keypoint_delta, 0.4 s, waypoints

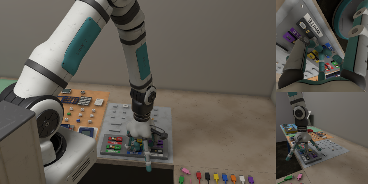R 43 806 889, 0 100 0, -100 0 4, 4, tips 0 -10 130, 109 -35 133, 7 7 129, -7 8 129, -106 -34 135. Base. Camera 822, 2 53 85, 100 -4 0

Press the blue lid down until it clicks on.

R499505499504501499495501500t500498503i501500499m500503503r500502502l498499498 B500500500
